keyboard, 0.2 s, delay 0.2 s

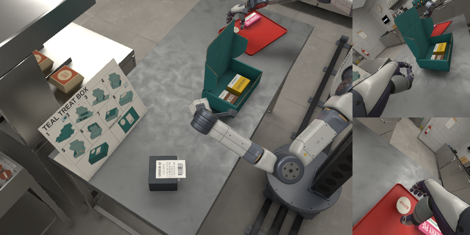R 328 1104 1432, 0 100 0, -76 0 65, 73, tips 15 2 125, 21 91 126, 4 91 125, -12 91 122, -28 91 109. L 115 1013 733, 14 97 20, 18 17 -97, 0, tips 33 -78 94, 29 -110 121, 6 -40 64, -10 -37 59, -22 -38 54. Base. Camera 2010, 0 81 58, 100 0 0

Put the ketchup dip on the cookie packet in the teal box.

R> f15 x11 index 1 -1 0 middle 0 -5 -1
